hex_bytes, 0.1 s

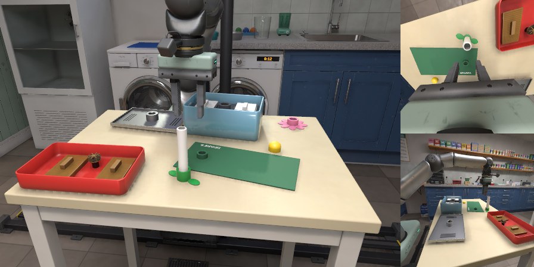R -27 214 590, 0 100 0, -96 0 27, 40. Camera 360, 0 41 91, 100 1 0

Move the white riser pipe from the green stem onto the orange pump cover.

8A28117E3800800800A31
